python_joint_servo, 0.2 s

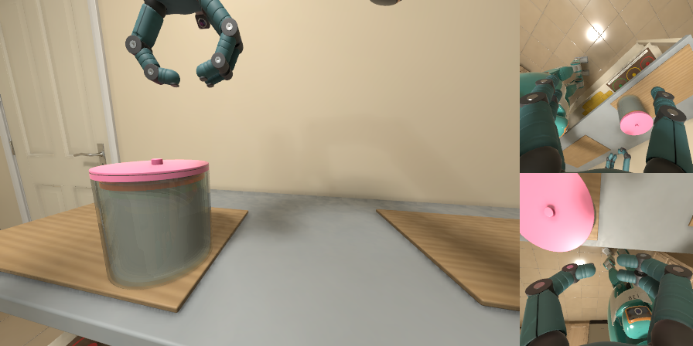R joints 116 55 -73 95 -65 104 17, 422 -116 1157, -4 -6 -100, -62 -78 7, 27, tips 0 -23 129, 12 21 131, -12 21 131. L joints 133 79 -83 94 -55 112 44, 388 268 1270, 0 0 -100, 100 -8 1, 126, tips 0 75 145, 12 -74 147, -12 -74 147. Torso joints 476. Base. Head -35 10. Camera 184 -53 1087, 81 -56 -18, -57 -82 0
right.servo_j([2.033, 0.961, -1.274, 1.667, -1.126, 1.807, 0.303])
right.gripper.move(0.027)
right.move_thumb(0.000, -0.023, 0.129)
right.move_index(0.012, 0.021, 0.131)
right.move_middle(-0.012, 0.021, 0.131)
left.servo_j([2.322, 1.380, -1.450, 1.634, -0.969, 1.958, 0.769])
left.gripper.move(0.126)
left.move_thumb(0.000, 0.075, 0.145)
left.move_index(0.012, -0.074, 0.147)
left.move_middle(-0.012, -0.074, 0.147)
torso.move(0.476)
base.move(0.000, 0.000, 0.000)
head.move(-0.611, 0.176)

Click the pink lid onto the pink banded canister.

finish()
